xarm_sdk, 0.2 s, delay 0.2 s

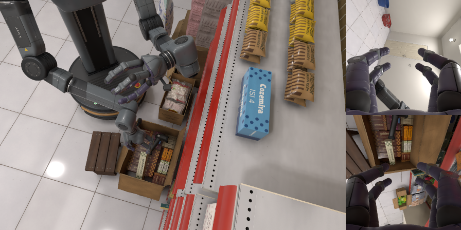R 703 -46 529, 27 11 -96, 67 70 27, 66, tips 22 -43 176, 22 43 176, -22 42 176, -22 -42 176. L 657 -79 1094, 9 -99 -12, 11 -11 99, 68, tips 22 44 176, 22 -43 176, -22 -43 176, -22 43 176. Camera 1028 -144 1715, -31 27 -91, 50 86 8
right.set_servo_cartesian([703.0, -45.6, 529.5, 164.3, 6.8, 134.4])
right.set_gripper_position(371)
right.move_thumb(22.1, -42.7, 175.7)
right.move_index(22.1, 42.5, 175.7)
right.move_middle(-22.1, 41.9, 175.7)
right.move_ring(-22.1, -41.9, 175.7)
left.set_servo_cartesian([657.0, -78.5, 1094.3, 96.8, 5.8, 5.9])
left.set_gripper_position(382)
left.move_thumb(22.1, 44.0, 175.8)
left.move_index(22.1, -43.1, 175.7)
left.move_middle(-22.1, -43.1, 175.7)
left.move_ring(-22.1, 43.1, 175.7)

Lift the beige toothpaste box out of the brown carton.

right.set_servo_cartesian([703.2, -45.2, 491.5, 164.3, 6.8, 134.4])
right.set_gripper_position(372)
right.move_thumb(22.1, -43.3, 176.0)
right.move_index(22.1, 42.1, 175.8)
right.move_middle(-22.1, 42.3, 175.7)
right.move_ring(-22.1, -42.3, 175.7)
left.set_servo_cartesian([657.5, -78.5, 1055.7, 96.8, 5.8, 5.9])
left.move_thumb(22.1, 43.2, 175.0)
left.move_index(22.1, -43.5, 175.8)
left.move_middle(-22.1, -43.5, 175.8)
left.move_ring(-22.1, 43.5, 175.8)
